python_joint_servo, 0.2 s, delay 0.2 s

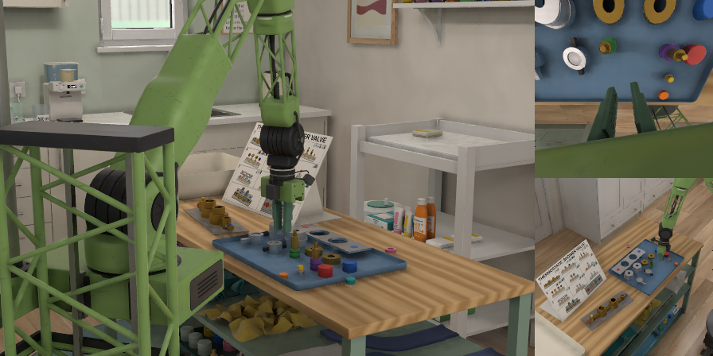R joints 8 41 130 1 9 16, 663 -87 89, 1 0 -100, -42 -91 0, 22. Torso joints 726. Base. Camera -1179 -705 628, 92 33 -20, 34 -94 0
arm.servo_j([0.144, 0.714, 2.264, 0.012, 0.155, 0.281])
arm.gripper.move(0.022)
torso.move(0.726)
base.move(0.000, 0.000, 0.000)

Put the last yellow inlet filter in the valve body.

arm.servo_j([0.272, 0.737, 2.378, -0.050, 0.023, 0.285])
